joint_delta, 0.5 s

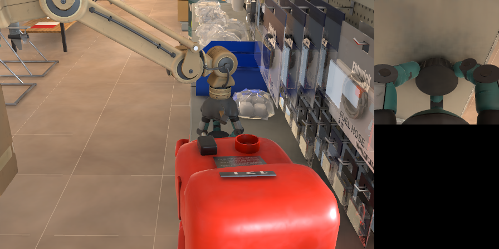R joints -16 83 123 0 90 -137, 743 210 29, 0 0 -100, -90 44 0, 56, tips 0 -38 118, 33 19 118, -34 19 118. Torso joints 303. Camera 670 -881 574, -1 90 -43, 100 1 0

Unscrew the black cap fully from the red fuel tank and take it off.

R500489496500500500485t500511496i486493493m515490492 T483
